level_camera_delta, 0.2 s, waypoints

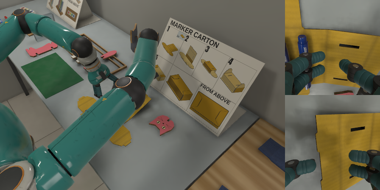R -26 667 689, -19 97 -17, -71 -25 -66, 44, tips 0 -31 129, 12 30 130, -12 30 131. L -133 663 663, 35 94 -7, 69 -21 70, 21, tips 0 19 144, 12 -19 146, -12 -19 146. Base. Camera 712, -1 71 71, 100 1 0

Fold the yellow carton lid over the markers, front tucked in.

R500515500500500500499t500500500i500501500m500500500 L504524498503499495505t500503501i500498501m500498501 B500499500
